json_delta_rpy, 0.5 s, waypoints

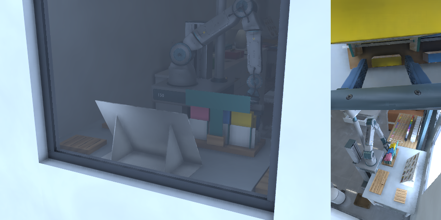R 161 396 845, 28 1 -96, 0 -100 -1, 65. Base. Camera 1992 939 1507, -84 -45 -29, -47 88 -1

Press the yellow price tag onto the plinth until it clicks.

{"arm": {"position": {"x": -50.9, "y": -0.4, "z": 110.6}, "rotation": {"roll": -0.1, "pitch": 0.6, "yaw": 0.1}, "grip": 0.73}, "base": {"forward": -0.1, "left": 0.0, "turn_left": 0.0}}
